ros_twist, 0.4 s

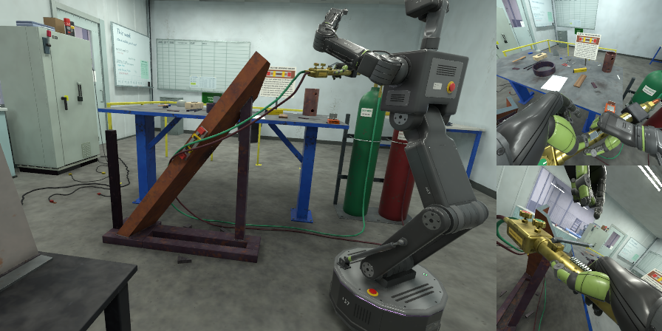R 633 -40 1209, 23 43 -87, 65 60 47, 0, tips 86 52 96, 20 43 116, 5 28 87, -7 24 81, -15 19 86. L 602 18 1363, 7 -61 -79, -99 -14 2, 20, tips 15 -22 124, 15 -71 126, 6 -43 74, -10 -40 66, -22 -39 60. Base. Camera -783 1178 1102, 87 -41 -26, -41 -91 5

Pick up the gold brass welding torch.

right_twist: {linear: {x: 0.000, y: 0.000, z: -0.002}, angular: {x: -0.02, y: -0.01, z: 0.00}}
right_gripper: {position: 0.000}
right_thumb: {thumb_x: 0.000, thumb_y: 0.000, thumb_z: 0.000}
right_index: {index_x: 0.000, index_y: 0.000, index_z: 0.000}
right_middle: {middle_x: -0.001, middle_y: 0.000, middle_z: 0.004}
right_ring: {ring_x: 0.000, ring_y: 0.000, ring_z: 0.000}
right_little: {little_x: 0.000, little_y: 0.000, little_z: 0.000}
left_twist: {linear: {x: 0.000, y: 0.000, z: 0.000}, angular: {x: 0.00, y: 0.00, z: 0.00}}
left_gripper: {position: 0.020}
left_thumb: {thumb_x: 0.000, thumb_y: 0.000, thumb_z: 0.000}
left_index: {index_x: 0.000, index_y: 0.000, index_z: 0.000}
left_middle: {middle_x: 0.000, middle_y: 0.000, middle_z: 0.000}
left_ring: {ring_x: 0.000, ring_y: 0.000, ring_z: 0.000}
left_little: {little_x: 0.000, little_y: 0.000, little_z: 0.000}
cmd_vel: {linear: {x: 0.141, y: -0.244}, angular: {z: 0.491}}
